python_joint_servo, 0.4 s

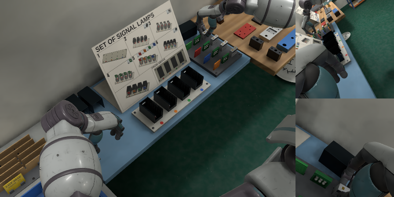R joints 70 58 -47 99 48 -63 36, 789 -388 56, 0 1 -100, 100 -1 0, 13, tips 22 39 153, 29 73 154, 6 74 154. L joints 110 77 -88 105 122 -70 -71, 597 381 165, 1 0 -100, 1 100 0, 62, tips 21 -16 153, 30 -99 155, 5 -99 155. Torso joints 440. Base. Camera 62 722 1173, 44 -44 -78, -71 -71 0
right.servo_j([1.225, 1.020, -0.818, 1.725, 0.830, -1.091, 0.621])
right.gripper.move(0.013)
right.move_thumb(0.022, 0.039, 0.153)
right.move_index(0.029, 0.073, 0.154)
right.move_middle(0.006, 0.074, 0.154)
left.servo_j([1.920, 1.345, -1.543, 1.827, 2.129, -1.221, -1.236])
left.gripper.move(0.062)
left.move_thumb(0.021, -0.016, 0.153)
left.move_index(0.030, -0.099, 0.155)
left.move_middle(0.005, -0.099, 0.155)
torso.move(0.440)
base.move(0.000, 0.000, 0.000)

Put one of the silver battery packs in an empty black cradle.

right.servo_j([1.251, 1.032, -0.831, 1.737, 0.847, -1.104, 0.626])
right.gripper.move(0.000)
right.move_thumb(0.022, 0.052, 0.149)
right.move_index(0.030, 0.065, 0.152)
right.move_middle(0.006, 0.070, 0.153)
left.servo_j([1.920, 1.346, -1.543, 1.827, 2.129, -1.220, -1.237])
